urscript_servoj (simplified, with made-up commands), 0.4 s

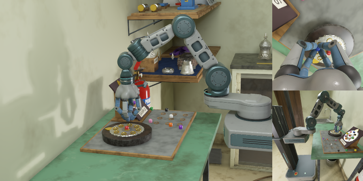R joints 9 -26 25 101 0 54 -78, 601 88 91, 0 0 -100, -8 100 0, 12, tips 0 -14 156, 15 0 157, 0 16 157, -16 0 156. Torso joints 577. Base. Camera 12 1668 688, 32 -91 -27, -95 -32 -5
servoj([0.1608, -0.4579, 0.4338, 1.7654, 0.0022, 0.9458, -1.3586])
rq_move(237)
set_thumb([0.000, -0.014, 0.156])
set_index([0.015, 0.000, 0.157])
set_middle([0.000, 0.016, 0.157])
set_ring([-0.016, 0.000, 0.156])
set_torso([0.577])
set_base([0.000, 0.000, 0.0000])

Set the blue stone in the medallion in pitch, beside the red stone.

servoj([0.0485, -0.4074, 0.5872, 1.5033, 0.0024, 1.0553, -1.3043])
rq_move(255)
set_thumb([0.000, 0.003, 0.146])
set_index([-0.013, 0.000, 0.139])
set_middle([0.000, -0.012, 0.139])
set_ring([0.011, 0.000, 0.139])
